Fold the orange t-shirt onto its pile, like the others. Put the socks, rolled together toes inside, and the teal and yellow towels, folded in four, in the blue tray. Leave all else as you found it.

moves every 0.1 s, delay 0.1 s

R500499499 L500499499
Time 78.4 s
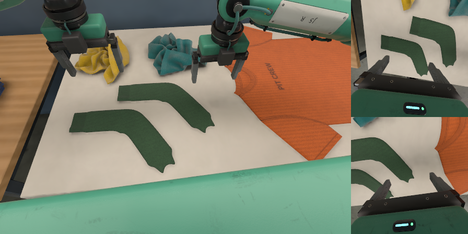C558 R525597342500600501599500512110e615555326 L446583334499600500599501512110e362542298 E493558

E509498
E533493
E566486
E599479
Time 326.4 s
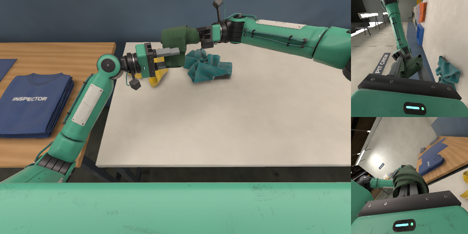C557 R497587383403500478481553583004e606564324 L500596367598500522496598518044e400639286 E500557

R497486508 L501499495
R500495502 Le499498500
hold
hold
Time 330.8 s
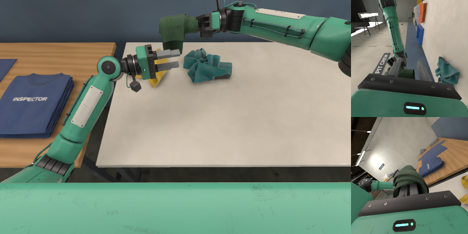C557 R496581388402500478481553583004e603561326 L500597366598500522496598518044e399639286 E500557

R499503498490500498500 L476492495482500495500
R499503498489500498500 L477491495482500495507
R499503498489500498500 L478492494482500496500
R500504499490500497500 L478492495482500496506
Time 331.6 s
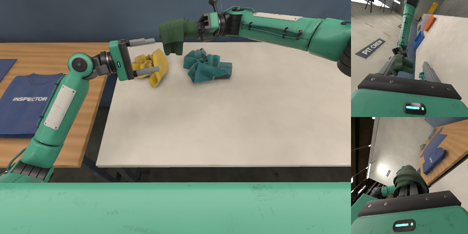C557 R496585388402500478486576564004e602561326 L481591363597500523508594467077e385636280 E500557

R500505496491500498500 L489496498484498500500e481486502
R501507492492500498500 L498498502485495504500
R502508491492500498500 L503499503485494507500
R503508491493500499500 L503500503485494507503
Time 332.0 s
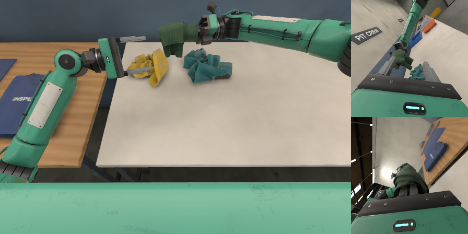C557 R496588386402500478488584552004e603561326 L476589363597506526510583444077e377630280 E500557

R502508491493500499500e500499500 L503500502485494507500
R501508492493500498500e500500500 L503500503485494507504
R501507491493500498500e501503500 L503500502486494507500
R502509491493500498500e502504499 L503500502485494507500
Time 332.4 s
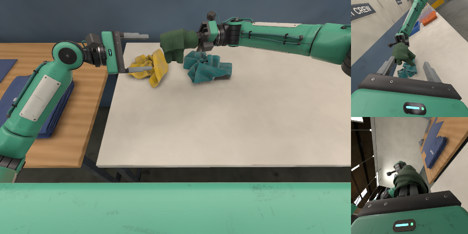C557 R496592383402500478490590543004e604561325 L477590364592523531507569428081e372621286 E500557

R502507492493500498500e500500500 L503499502485494507500
R501508490493499498500e499501500 L502500501485494507500
R501509490492500499500 L502501501485494507500
R501507492493500499500 L502500502485494507503
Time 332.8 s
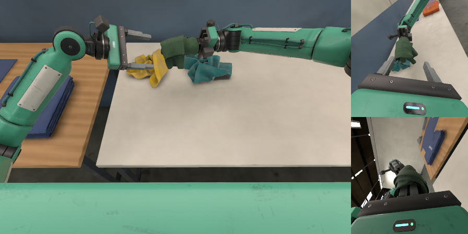C557 R497597380403500478493594533004e605562325 L478591365586539532508552415081e371614292 E500557

R502509492493500498500 L503500501485494507500
R501507491493500498500 L503499501485494507500
R501507491493500498500 L503499500485494507500
R502508491492500498500 L502499500485494507503
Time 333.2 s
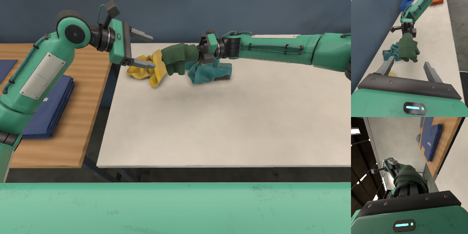C557 R497601376402500478495597523004e607564324 L479592366578555529512532406084e373608300 E500557

R501508491492500498500 L502500500485495507500
R501508491493500499500 L502499500485495507500
R501507491493500499500 L502499500485494507500
R501507491493500498500 L503499500486494508500
